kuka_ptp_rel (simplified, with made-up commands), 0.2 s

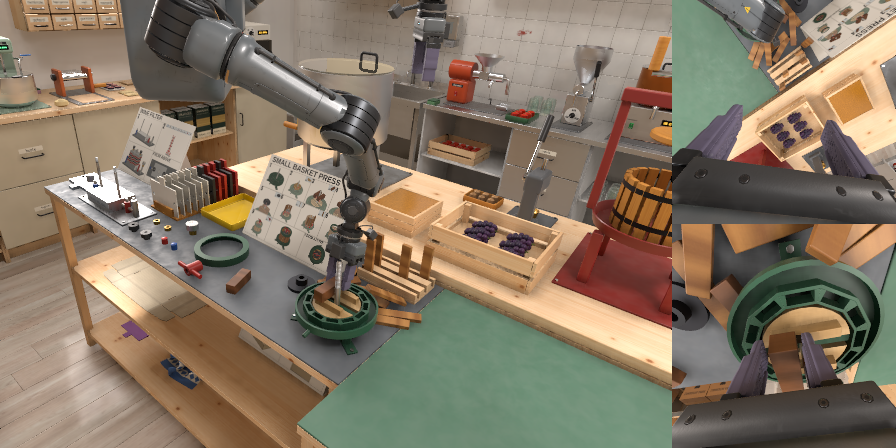R joints 66 7 -124 71 -62 -6 -67, 359 -110 108, -17 -18 -97, 72 -70 0, 42. L joints 128 -2 -122 69 -74 47 157, 546 8 637, 0 0 -100, 0 100 0, 94. Torso joints 747. Base. Camera 226 -1131 817, 10 88 -46, 99 -9 5

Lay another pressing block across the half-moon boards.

R: PTP_REL {A1 1.68, A2 1.04, A3 0.98, A4 3.22, A5 -1.55, A6 -0.28, A7 1.48}
